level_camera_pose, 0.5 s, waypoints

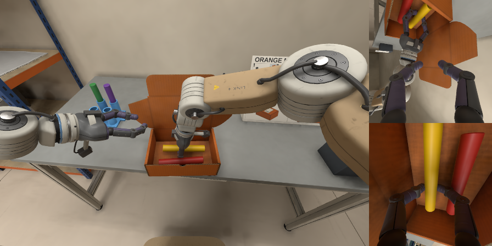R -20 488 348, -15 96 23, 1 23 -97, 20, tips 0 -18 145, 0 19 146. L -132 295 299, 65 47 59, -67 0 74, 31, tips 0 24 146, 0 -24 147. Base. Head 0 45. Camera 1298, 0 71 71, 100 0 0
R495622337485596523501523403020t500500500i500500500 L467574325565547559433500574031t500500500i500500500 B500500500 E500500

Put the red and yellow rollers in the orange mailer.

R495623328485599501501501400005t500526487i500459475 Li500501499
